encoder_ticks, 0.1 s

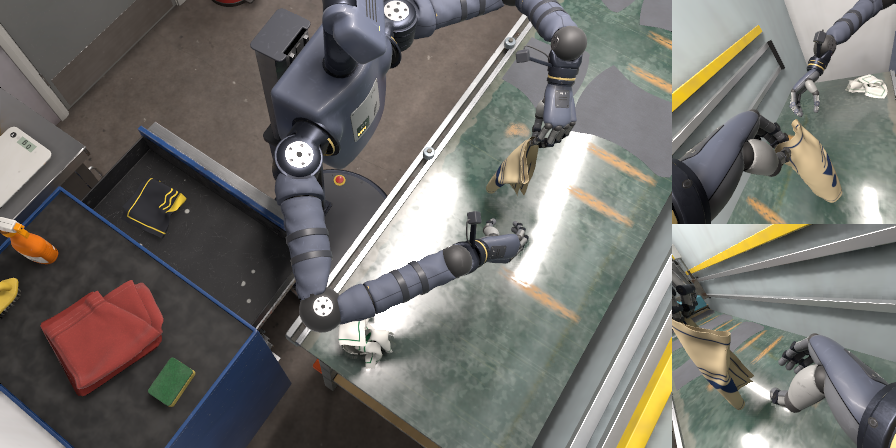R joints 79 52 -86 107 94 -26 48, 536 -43 251, -19 75 -63, 96 29 5, 38, tips 15 21 124, 21 73 126, 4 73 126, -13 74 122, -28 76 109. L joints 89 55 -66 106 107 -68 0, 499 140 365, -7 -20 -98, -57 81 -13, 0, tips 15 -47 121, 21 -58 125, 4 -56 124, -12 -52 122, -27 -55 109. Torso joints 715. Base. Camera 485 -710 1581, -21 32 -92, 86 52 -2
2942,2639,1071,3271,3119,1751,2589,38,15,21,124,21,73,126,4,73,126,-13,74,122,-28,76,109,3059,2676,1300,3255,3262,1271,2051,0,15,-47,121,21,-58,125,4,-56,124,-12,-52,122,-27,-55,109,715,0,0,2048

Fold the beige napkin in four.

2920,2623,1089,3228,3231,1736,2466,39,15,20,124,21,74,126,4,73,126,-13,74,122,-27,76,109,3051,2654,1316,3209,3321,1231,1946,0,17,-57,117,20,-46,121,4,-53,123,-12,-52,122,-27,-54,109,712,0,0,2048
